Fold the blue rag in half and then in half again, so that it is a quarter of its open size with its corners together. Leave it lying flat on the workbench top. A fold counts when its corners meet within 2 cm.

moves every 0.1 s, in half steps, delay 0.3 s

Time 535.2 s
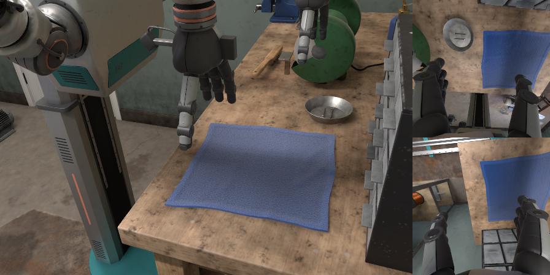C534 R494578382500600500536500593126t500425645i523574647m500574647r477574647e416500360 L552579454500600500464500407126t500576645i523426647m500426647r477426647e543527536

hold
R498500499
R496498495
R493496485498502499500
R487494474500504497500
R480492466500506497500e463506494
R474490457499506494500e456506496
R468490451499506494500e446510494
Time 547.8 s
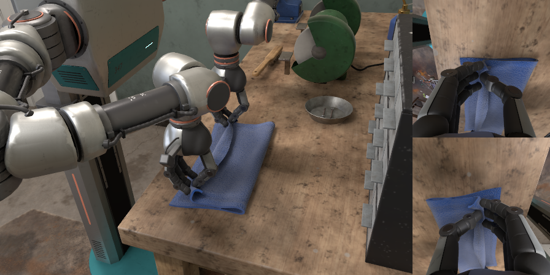C534 R484627398501600500405501531003t500493642i523507645m500513646r477507645e425562339 L506627459500600500595500469001t500507643i523495645m500488647r477495644e543536526

Rt500479502i500519502m500514500r500518501 Lt500521502i500482502m500485500r500478503
Rt500479502i500517501m500514500r500517501 Lt500522502i500482501m500484500r500481502
Rt500486501r500511501 L501500498t500515501i500488500m500490500
Li500493500r500495500
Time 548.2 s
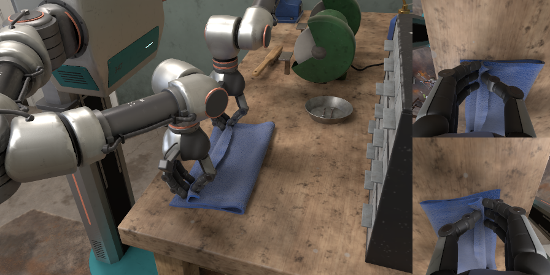C534 R483629398501600500405501531010t500488643i523514646m500516646r477514646e425563339 L505629460500600500595500468009t500511643i523488646m500485646r477488645e543537525

Lt500503500
Rt500499500
hold
hold
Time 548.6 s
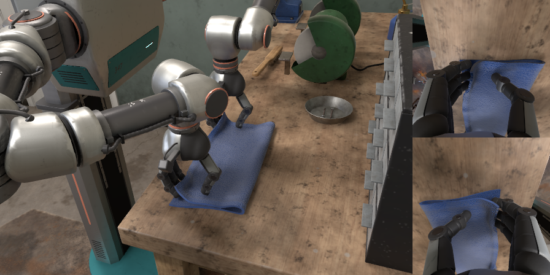C534 R483629398501600500405500531039t500471645i523527647m500527646r477527647e425563339 L505630459500600500595500468039t500529645i523473646m500473646r477473647e543537525

R496498502 L493498503
R488496504 L487496505
R475494507 L477494508
R466494510e484492499 L466494510e492484490
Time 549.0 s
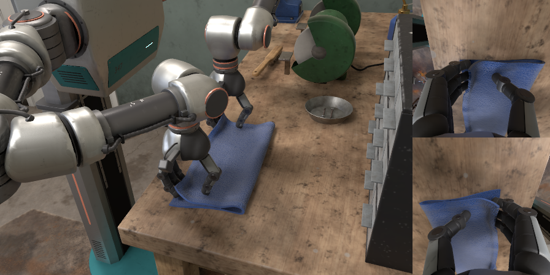C534 R483629398501600500405500531040t500471645i523528647m500528646r477527647e425563339 L505629460500600500595500468039t500529645i523473647m500473646r477472647e543537525

R458494515e481490499 L458494512
R455492515500502500500 L454488517t500503500i500497500m500497500r500497500
R459490513500516500500 L457466524t500508500i500491500m500491500r500491500
R466484510500532500500 L468446529t500514500i500486500m500486500r500486500
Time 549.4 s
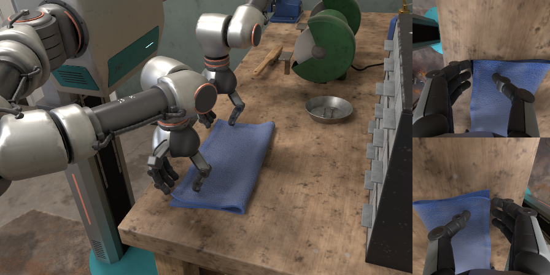C534 R477628400501600500405501531040t500471645i523528647m500528646r477527647e422562339 L499628462500600500595500468039t500529645i523473647m500473646r477472647e542535524

R480476508500544503500 L493434534t500517500i500483500m500483500r500483500
R493472503500552503500 L520434541t500519500i500481500m500481500r500482500
R511474495500556500500 L543442547t500520500i500481500m500481500r500481500
R523476492500558500500 L554454552t500520500i500482500m500481500r500481500
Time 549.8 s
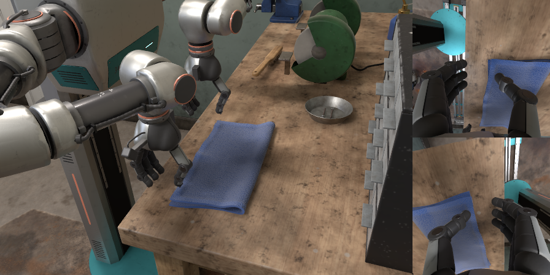C534 R469625403501600500412501547040t500471645i523528647m500528646r477528647e417561338 L491619467500600500595500468057t500538645i523463647m500463647r477463647e540529524

R530482489500558500500 L556466556t500521500i500481500m500485500r500485500
R532488488500556500500 L558476557t500517500i500486500m500483499r500483499
R534492487500556500500 L556488556t500512500m500488500
R534494487500556500500e518490503 L548494553t500506500i500494500e498504579
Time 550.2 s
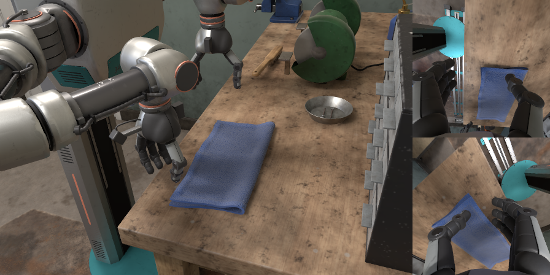C534 R472619401501600500440500580040t500471645i523528647m500528646r477528647e417560338 L500607478500600499595500468101t500559646i523441647m500440647r477440648e542523542

R531498487500558500500e518490503 L538500546t500505499m500498500e495506563
R528500488500558500500e516496501 L529502535t500503499e496506548
R522502489500556500500 L518502523
R517504493500554500500 L511502515
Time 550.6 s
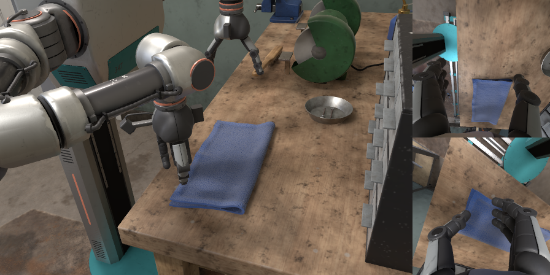C534 R479618399500600500479500598040t500471645i523528647m500528646r477528647e421559339 L512605490500600500595500468126t500573646i523427647m500426647r477426646e543524562

R511504495500544500500
R507502497500532500500
R504500498500518500500
hold
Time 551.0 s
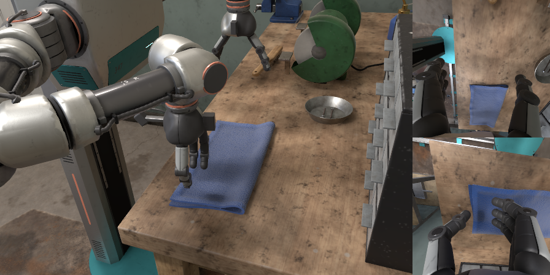C534 R484618397500600500521500598040t500471645i523528647m500528646r477528647e424559339 L516605495500600500595500468126t500576645i523426647m500426647r477426646e542526570

hold
R510508500
R520514499
R526522498
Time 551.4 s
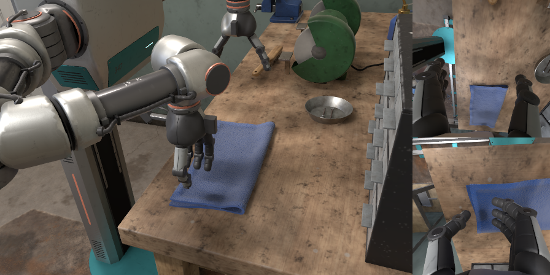C534 R484618396500600500532500595040t500471645i523528647m500528646r477528647e425559339 L516605495500600500595500468126t500576645i523426647m500426647r477426646e542526570

R528528498
R524532500
R520532499
R513530499
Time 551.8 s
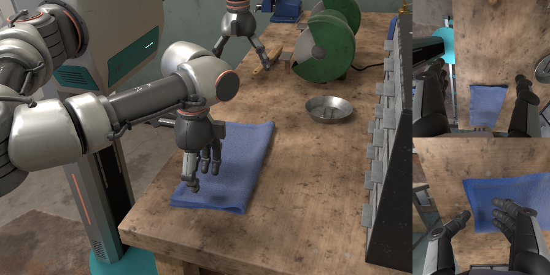C534 R489622396499600500532500595040t500471645i523528647m500528646r477528647e428560340 L516605495500600500595500468126t500576645i523426647m500426647r477426646e542526570

R507526500
R503518500
R500512500t500503500i500497500m500498500r500497500
R500510500t500509500i500492500m500492500r500491500
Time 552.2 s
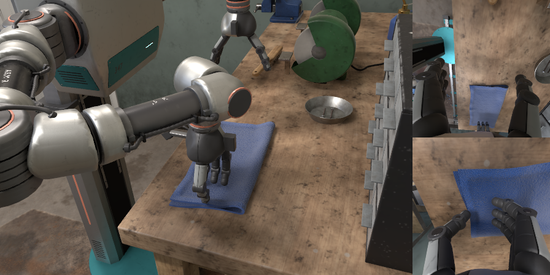C534 R493629396499600500532500595040t500471645i523528647m500528646r477528647e432563341 L516605495500600500595500468126t500576645i523426647m500426647r477426646e542526570

R500510500t500512500i500488500m500489500r500488500e502498501
Rt500511500i500489500m500489500r500489500e501494498
Rt500504499i500498500m500499500r500497500
Rt500508497i500496499m500497499r500495499
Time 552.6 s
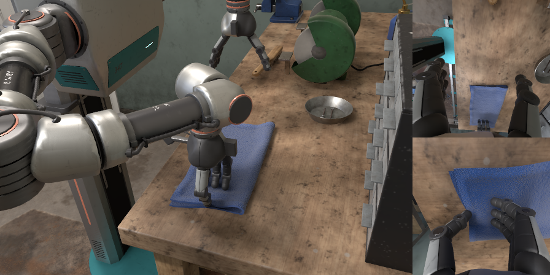C534 R493632396500600500532500595032t500474645i523524647m500524646r477524647e432564341 L516605495500600500595500468126t500576645i523426647m500426647r477426646e542526570

R500506497t500511496i500494498m500495499r500494498
hold
hold
R500502500m500496499r500496499
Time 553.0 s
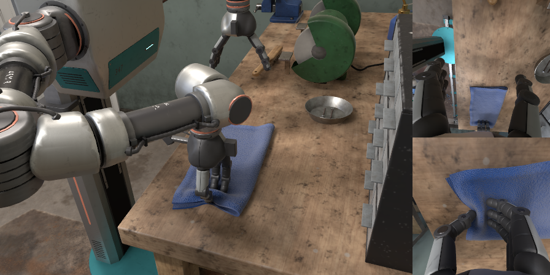C534 R493632396500600500532500595017t500483644i523517646m500518646r477517646e432563341 L516605495500600500595500468126t500576645i523426647m500426647r477426646e542526571

R500488503t500504499i500497500
R503472507
R507450522t500504499m500496499
R511434537t500505499i500498500m500495499r500498500
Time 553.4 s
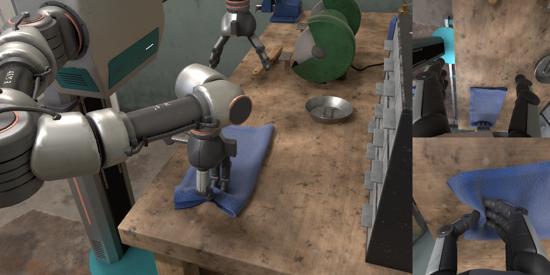C534 R493632396500600500532500595008t500489642i523513645m500515646r477512645e432563341 L516605495500600500595500468126t500576645i523426647m500426647r477426646e542526571

R518430551r500498500
R523436562r500498500
R526448572t500505498i500498499m500494498r500497499e576468534
R527462577500500500500
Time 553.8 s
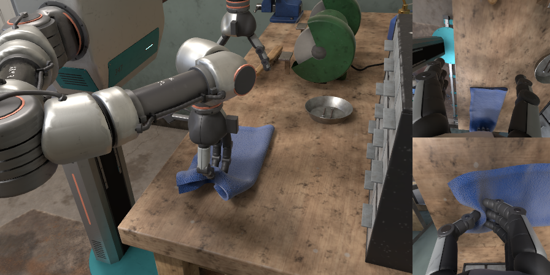C534 R495620402500600500532500595008t500490643i523511645m500515646r477511645e436560342 L516605495500600500595500468126t500576645i523426647m500426647r477426646e542526571

R522476566t500506498
R515488549i500498500r500498500
R507496525
R503500507m500493499
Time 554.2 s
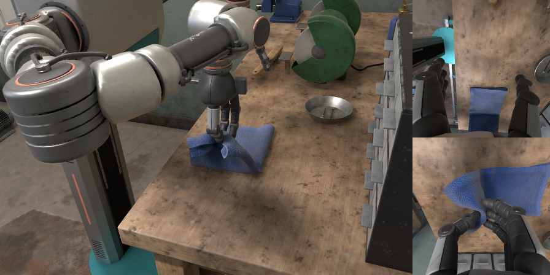C534 R500609418500600499532501595008t500490643i523510645m500515646r477509645e452553349 L516605495500600500595500468126t500576645i523426647m500426647r477426646e542526571

Ri500498499
Rm500492498r500498499
Rt500506497i500497499
Rr500497499
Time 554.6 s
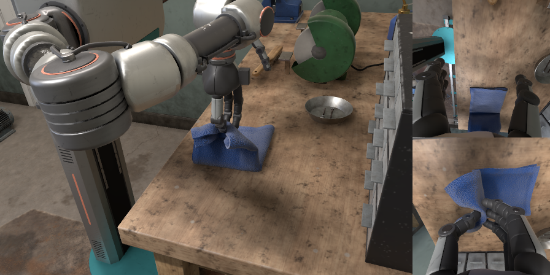C534 R502608423500600499532501595007t500491643i523510645m500515647r477509645e459552352 L516605495500600500595500468126t500576645i523426647m500426647r477426646e542526571

hold
hold
hold
hold
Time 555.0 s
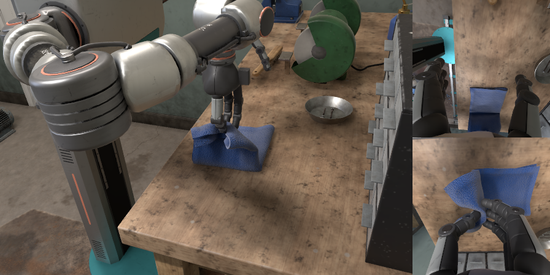C534 R502608423500600500532500595007t500490643i523508645m500515647r477508645e459552352 L516605495500600500595500468126t500576645i523426647m500426647r477426646e542526571

R502502504
R508504523
R515508545
R520522563 L502500501
R522538569
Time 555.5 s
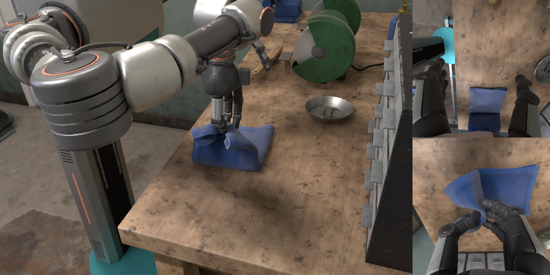C534 R502609424500600500532500595007t500490643i523508645m500515647r477507645e459553352 L516605495500600500595500468126t500576645i523426647m500426647r477426646e542526571

R520548563
R516552547
R509548533
R507540522
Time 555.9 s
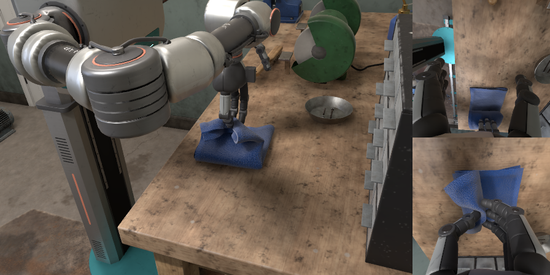C534 R507615437500600499532501595007t500490643i523508645m500515647r477507645e471555361 L516605495500600500595500468126t500576645i523426647m500426647r477426646e542526571

R504528512
R503518507i500499500r500499500
R500510503t500500499i500504501m500498499r500504501
R500506500t500489501i500513501m500506499r500513501
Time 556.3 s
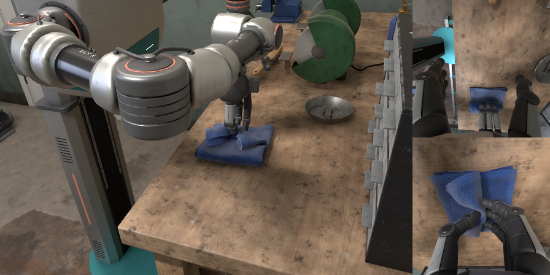C534 R509625444500600499532501595007t500490643i523508645m500515647r477507645e478560367 L516605495500600500595500468126t500576645i523426647m500426647r477426646e542526571

Rt500482502i500518502m500512500r500518502
R500502500t500481502i500516501m500513500r500517501
Rm500509500e502492501
Rt500493500m500504500
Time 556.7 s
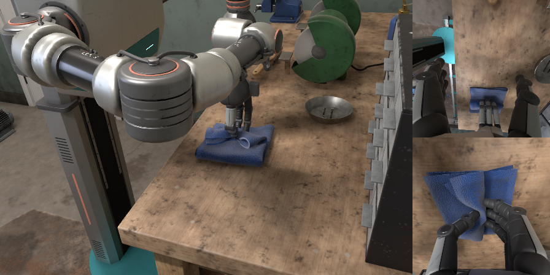C534 R509627444500600500532500595014t500486643i523515646m500517646r477514646e478562368 L516605495500600500595500468126t500576645i523426647m500426647r477426646e542526571

hold
hold
hold
hold
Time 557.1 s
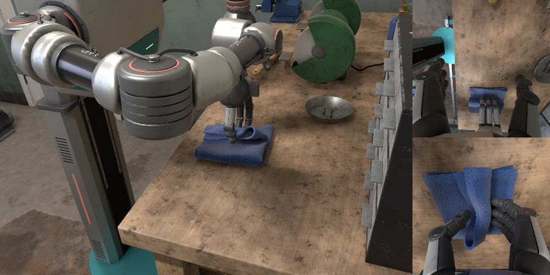C534 R509627444500600500532500595039t500471645i523527647m500528647r477527647e478561368 L516605495500600500595500468126t500576645i523426647m500426647r477426646e542526571

hold
R501498506
R504496512
R507494522
R511490530e521530526
R512484535e517602529
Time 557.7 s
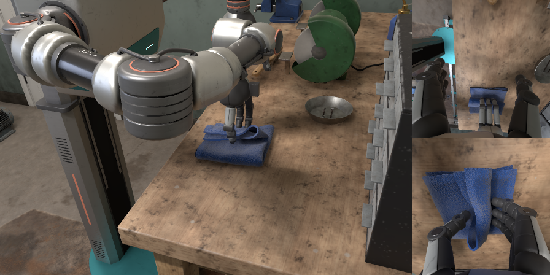C534 R509627445500600500532500595040t500470645i523528647m500528647r477528647e479561368 L516605495500600500595500468126t500576645i523426647m500426647r477426646e542526571

R513478531e515612537
R521466519e518548534
R530454509e518488523
R539458493e511456505
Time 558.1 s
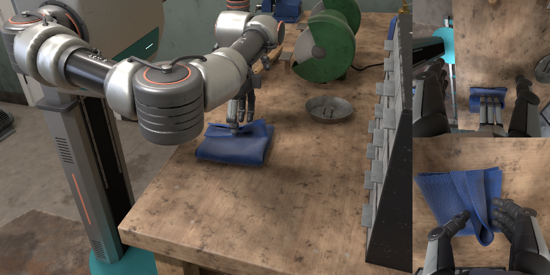C534 R511624451500600500531500595040t500470645i523528647m500528647r477528647e482571373 L516605495500600500595500468126t500576645i523426647m500426647r477426646e542526571

R548472477e501452491
R551492465
R547512460
R532536471
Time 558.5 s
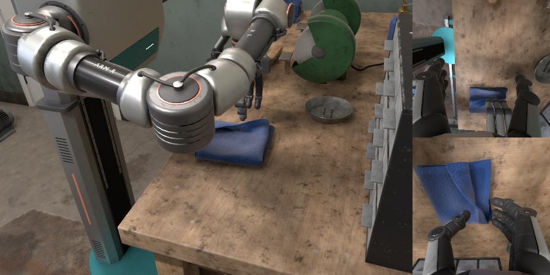C534 R517616453500600500532501595040t500470645i523528647m500528647r477528647e486572378 L516605495500600500595500468126t500576645i523426647m500426647r477426646e542526571

R517554485
R506556495
R501550498
R500538500
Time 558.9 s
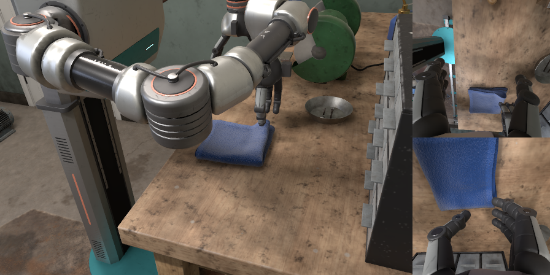C534 R527618446500600500532500595040t500470645i523528647m500528647r477528647e484571376 L516605495500600500595500468126t500576645i523426647m500426647r477426646e542526571

R500522500
R499514502
R500510500
R500508500
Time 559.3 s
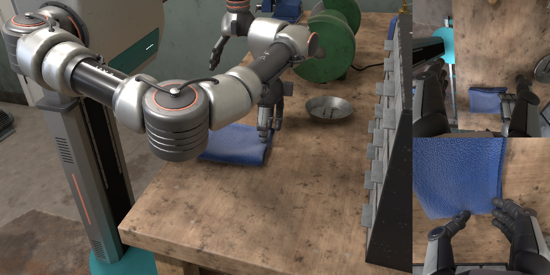C534 R528629445500600500532500595040t500470645i523528647m500528647r477528647e483576376 L516605495500600500595500468126t500576645i523426647m500426647r477426646e542526571

hold
hold
R498492499t500497501i500504501m500505501r500503500
R498472496t500490501i500511501m500512501r500509500
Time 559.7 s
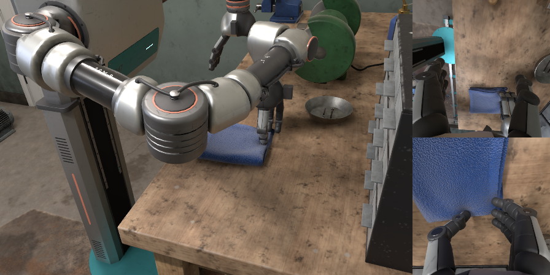C534 R528630445500600500532500595039t500471645i523527646m500527646r477528647e483577376 L516605495500600500595500468126t500576645i523426647m500426647r477426646e542526571

R495448489t500482500i500518500m500520500r500514500
R489428480t500480499i500521499m500522499r500517500
R482420466t500481499i500518499m500518499r500519500
R476424454t500482500i500516500m500516500r500519500
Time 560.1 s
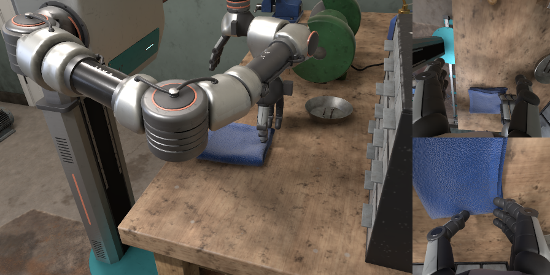C534 R528626444500600500532500595049t500466645i523533647m500533647r477532647e483576375 L516605495500600500595500468126t500576645i523426647m500426647r477426646e542526571

R472434442t500481500i500515500m500515500r500518500e462450454
R468444434t500481500i500513500m500513500r500519499e453444448
R464454426t500482500i500517500m500516500r500516500e443458448
R462466425i500512500
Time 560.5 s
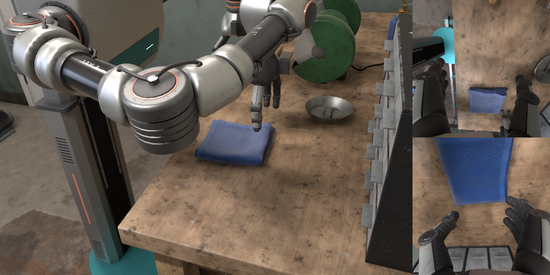C534 R523609436500600500532500595093t500445645i523555647m500556647r477554647e479568369 L516605495500600500595500468126t500576645i523426647m500426647r477426646e542526571

R464478429r500505500
R470486438
R480494455
R488498472
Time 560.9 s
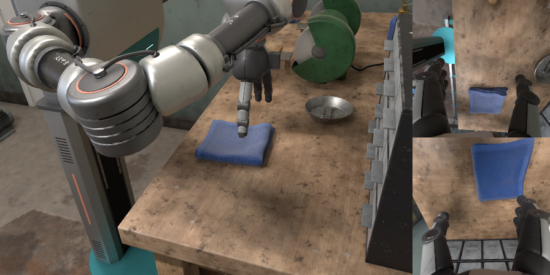C534 R515600420500600500532500595126t500426645i523573647m500574647r477573647e467559357 L516605495500600500595500468126t500576645i523426647m500426647r477426646e542526571

R494500488
hold
hold
hold
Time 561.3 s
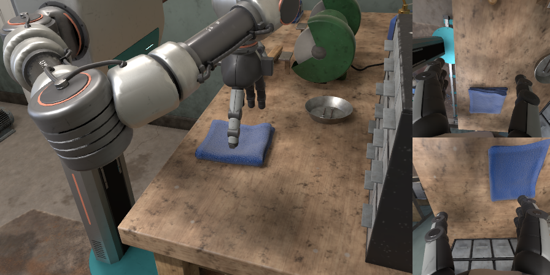C534 R511599411500600500532500595126t500424645i523574647m500574647r477573647e457559351 L516605495500600500595500468126t500576645i523426647m500426647r477426646e542526571

hold
hold
hold
hold
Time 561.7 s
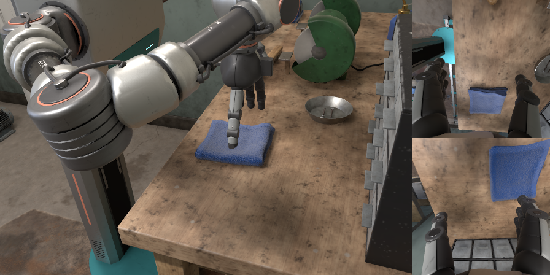C534 R511599411500600500532500595126t500424645i523574647m500574647r477573647e457559351 L516605495500600500595500468126t500576645i523426647m500426647r477426646e542526571

hold
hold
hold
hold
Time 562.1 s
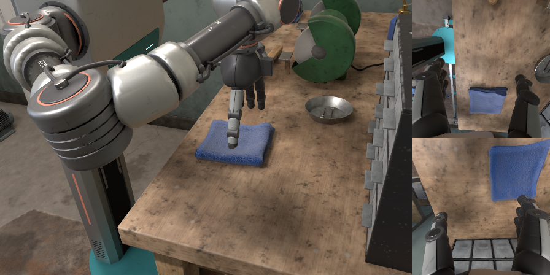C534 R511599411500600500532500595126t500424645i523574647m500574647r477573647e457559351 L516605495500600500595500468126t500576645i523426647m500426647r477426646e542526571

hold
